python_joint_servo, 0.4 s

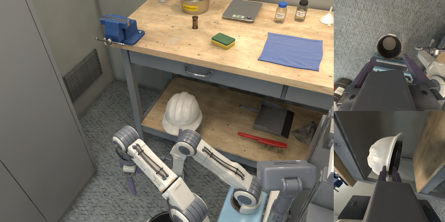R joints 1 50 124 69 -100 84, 699 -414 216, 32 -92 21, 6 -20 -98, 15. L joints -17 19 47 0 114 34, 653 73 478, 0 0 -100, 29 -96 0, 80. Torso joints 114. Camera 239 538 1420, 35 -62 -70, -90 -43 -6
right.servo_j([0.013, 0.875, 2.160, 1.204, -1.740, 1.459])
right.gripper.move(0.015)
left.servo_j([-0.290, 0.325, 0.822, 0.002, 1.994, 0.590])
left.gripper.move(0.080)
torso.move(0.114)

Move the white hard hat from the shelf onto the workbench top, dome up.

right.servo_j([-0.091, 0.463, 2.425, 0.981, -1.652, 1.342])
right.gripper.move(0.000)
left.servo_j([-0.290, 0.324, 0.824, 0.003, 1.993, 0.590])
